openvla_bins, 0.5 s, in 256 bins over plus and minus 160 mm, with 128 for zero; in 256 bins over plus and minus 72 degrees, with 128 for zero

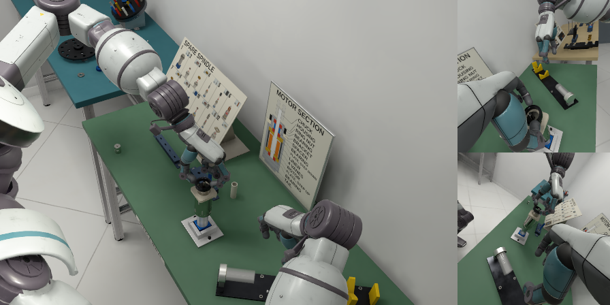R 116 234 1092, -7 71 71, -50 -64 59, 41, tips 22 15 146, 22 100 148, 9 54 93. L -70 87 1223, -10 86 50, -97 -19 13, 23, tips 25 -28 134, 25 -87 136, 9 -55 82. Base. Camera 1143, 7 -71 -70

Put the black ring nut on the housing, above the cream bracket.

128 128 128 128 128 128 89 128 128 128 128 128 128 128 128 128 129 131 134 128 129 127 17 128 128 128 128 128 128 128 128 128 128 128 128
